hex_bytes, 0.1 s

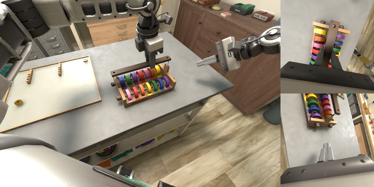R 255 312 407, -63 68 38, -30 -67 68, 0. L 41 297 389, 12 99 6, 40 0 -91, 23. Base. Head 18 52. Camera 429, 0 79 62, 100 0 0

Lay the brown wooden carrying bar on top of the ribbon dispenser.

800800800800800800FFF80A802803800800800FFF800800800800800
